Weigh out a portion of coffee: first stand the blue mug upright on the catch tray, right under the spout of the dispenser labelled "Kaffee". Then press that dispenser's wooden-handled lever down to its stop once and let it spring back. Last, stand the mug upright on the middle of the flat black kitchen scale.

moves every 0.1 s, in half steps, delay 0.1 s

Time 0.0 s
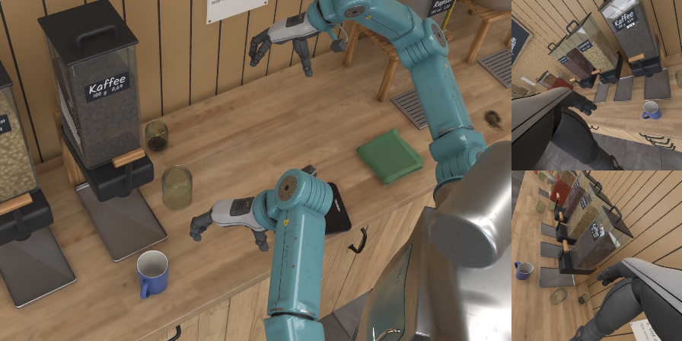C552 R535735507500600500402500522096t515488623i521606624m504606625e612731525 L512748408500600500598500478096t515512623i521394624m504394625e536719331

hold
R500504500 L500504500
R500512500e493518500 L500512500e491524504
R500522500e488534501 L500522500e486546508
R498534501e486546501 L498534501e487558509
R498542501e488552501 L498544501e487562509
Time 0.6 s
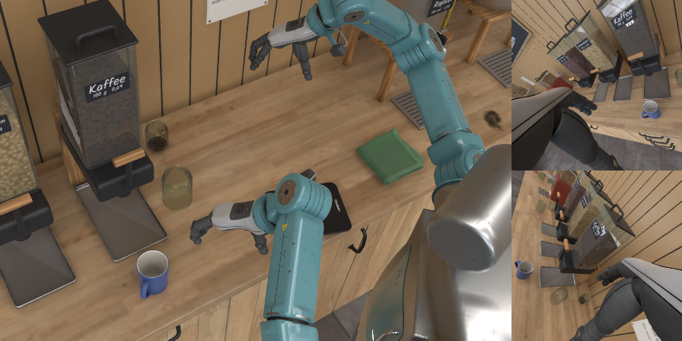C552 R535740507500600500402500522096t515488623i521606624m504606625e610738526 L512752408500600500598500478096t515512623i521394624m504394625e534727332

R497552500e490558503 L500552500e486568508
R499556498e491558504 L500554500e485568506
R500546500e492550503 L499546498e489558505
R500540500e491546501 L498540501e492552506
R500544500e491550501 L500544500e490554507
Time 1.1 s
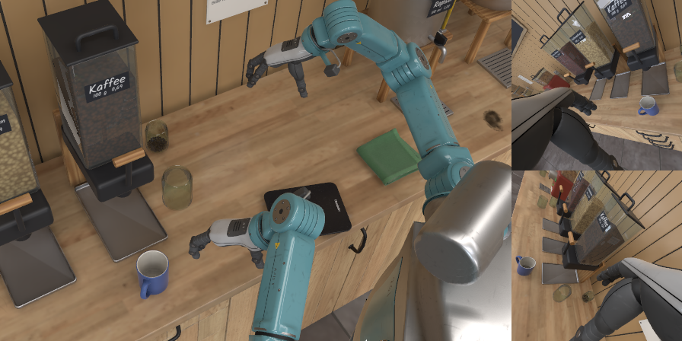C552 R535753507500600500402500522096t515488623i521606624m504606625e608752527 L512766408500600500598500478096t515512623i521394624m504394625e531744334

R500546500e492550503 L500546500e489556505
R498542501e492544503 L500542500e490550507
R500534500e493538500 L500534500e492542506
R500536500e493540500 L500536500e492544506
R500540500e491546501 L500542500e490552507
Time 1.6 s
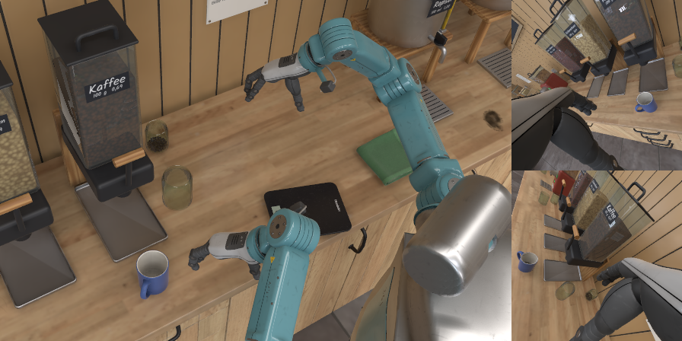C552 R535764507500600500402500522096t515488623i521606624m504606625e606764527 L512777408500600500598500478096t515512623i521394624m504394625e528757335

R498544501e490550503 L498546501e489556508
R498544501e490548503 L498544501e489554508
R500540500e491546501 L500540500e489550508
R502542499e490548503 L502542499e489552508
R502542499e490548503 L500540500e489552508
